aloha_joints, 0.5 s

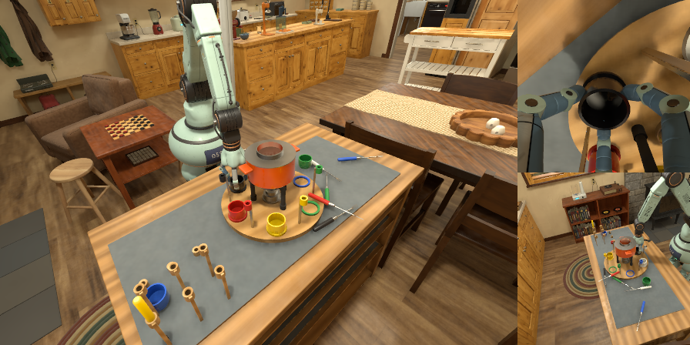R joints 15 23 126 3 24 -40, 360 -103 63, 0 -1 -100, 92 39 -1, 51, tips 0 -33 146, 29 17 147, -28 17 146. Torso joints 284. Base. Camera 973 -476 639, -62 49 -61, 65 75 -6
[0.259, 0.404, 2.197, 0.056, 0.416, -0.706, 0.36, 0.000, -0.033, 0.146, 0.029, 0.017, 0.147, -0.028, 0.017, 0.146, 0.284, 0.000, 0.000, 0.000]

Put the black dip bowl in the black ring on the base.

[0.260, 0.355, 2.198, 0.052, 0.463, -0.702, 0.47, 0.000, -0.043, 0.147, 0.038, 0.022, 0.147, -0.038, 0.022, 0.147, 0.284, 0.000, 0.000, 0.000]
